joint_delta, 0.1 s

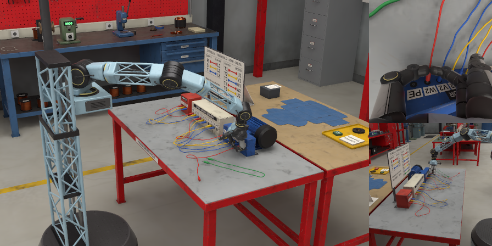R joints 47 83 37 53 -23 59 -117, 823 -359 47, 5 34 -94, -8 94 33, 0, tips 0 -13 158, 30 102 174, 0 8 160, -30 95 176. Torso joints 671. Camera -654 -2411 1222, 45 81 -38, 87 -49 0

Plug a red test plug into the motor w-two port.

R505499507504502492491500t500509494i500505496m500487492r500501499
